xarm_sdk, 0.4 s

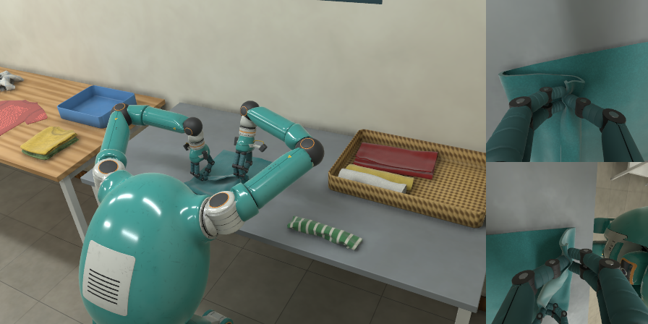R 394 -110 119, -39 2 -92, -92 -1 39, 0, tips 0 -6 143, 12 8 146, -12 8 146. L 438 98 27, 6 -2 -100, 96 -26 7, 0, tips 0 6 140, 12 -9 143, -12 -9 143. Base. Camera -798 -915 1153, 69 46 -56, 50 -86 -10
right.set_servo_cartesian([394.3, -109.9, 119.0, 156.8, 1.0, -90.0])
right.set_gripper_position(0)
right.move_thumb(0.0, -6.1, 142.8)
right.move_index(11.5, 7.9, 145.6)
right.move_middle(-11.5, 7.8, 145.7)
left.set_servo_cartesian([437.9, 97.9, 27.1, 176.1, 0.1, 74.6])
left.set_gripper_position(0)
left.move_thumb(0.0, 6.1, 139.7)
left.move_index(11.5, -9.0, 142.6)
left.move_middle(-11.5, -9.1, 142.8)
base.move(0.0, 0.0, 0.0)

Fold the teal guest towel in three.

right.move_thumb(0.0, 11.3, 132.4)
right.move_index(11.5, -8.9, 137.4)
right.move_middle(-11.5, -8.9, 137.5)
left.set_servo_cartesian([440.6, 96.7, 26.6, 175.4, -0.2, 74.6])
left.move_thumb(0.0, -6.6, 134.0)
left.move_index(11.5, 3.1, 138.9)
left.move_middle(-11.5, 2.3, 138.8)
base.move(0.2, 0.0, 0.0)
